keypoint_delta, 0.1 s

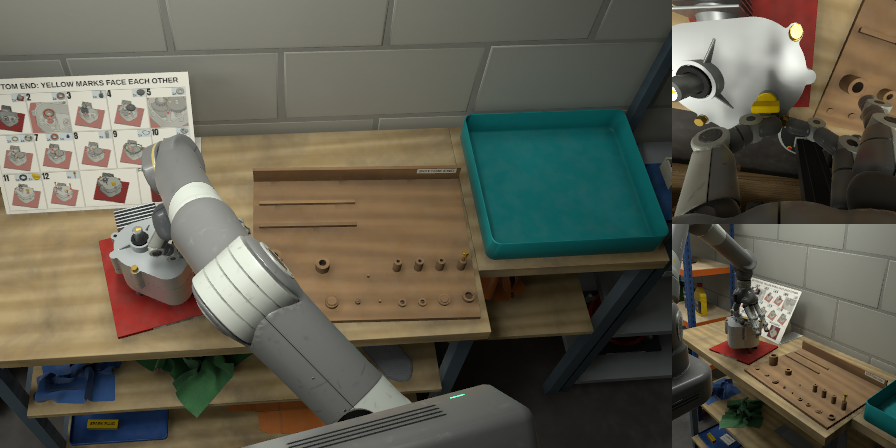R -216 1276 753, 0 100 1, 97 0 24, 4, tips 0 -15 158, 30 103 172, 0 12 160, -30 109 169. Base. Camera 1441, 4 84 54, 100 -4 0

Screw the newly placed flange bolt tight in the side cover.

R499500499505500500496500499t500503499i500498501m500495498r500500501 B500500500
